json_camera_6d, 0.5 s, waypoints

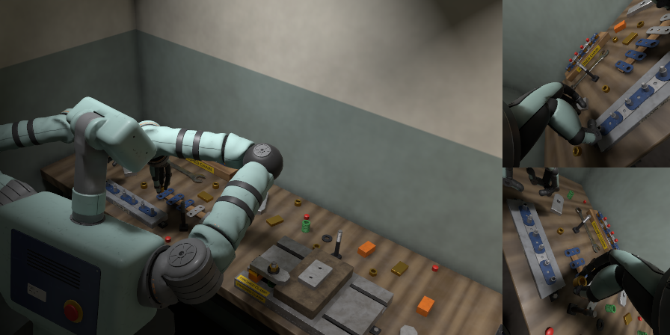R -245 53 1405, -6 91 41, 23 -38 89, 13, tips 13 26 104, 18 53 106, 3 50 105. L -416 5 1516, -4 84 54, -62 40 -67, 16, tips 14 -20 91, 14 -59 92, 5 -37 63. Base. Camera 942, 4 -84 -55
{"right": {"position": [-0.245, 0.053, 1.405], "rotation": [-0.970, -0.147, 0.192, 0.235, -0.384, 0.893], "gripper": 0.013, "thumb": [0.013, 0.026, 0.104], "index": [0.018, 0.053, 0.106], "middle": [0.003, 0.050, 0.105]}, "left": {"position": [-0.416, 0.005, 1.516], "rotation": [0.781, 0.365, -0.507, -0.623, 0.399, -0.673], "gripper": 0.016, "thumb": [0.014, -0.020, 0.091], "index": [0.014, -0.059, 0.092], "middle": [0.005, -0.037, 0.063]}, "base": [0.000, 0.000, 0.000]}

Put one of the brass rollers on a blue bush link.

{"right": {"position": [-0.276, 0.099, 1.444], "rotation": [-0.987, -0.119, 0.104, 0.142, -0.385, 0.912], "gripper": 0.000, "thumb": [0.014, 0.037, 0.101], "index": [0.018, 0.045, 0.103], "middle": [0.003, 0.048, 0.104]}, "left": {"position": [-0.415, 0.005, 1.516], "rotation": [0.780, 0.365, -0.507, -0.624, 0.398, -0.673], "gripper": 0.016, "thumb": [0.014, -0.020, 0.091], "index": [0.014, -0.059, 0.092], "middle": [0.005, -0.037, 0.062]}, "base": [0.000, 0.000, 0.000]}
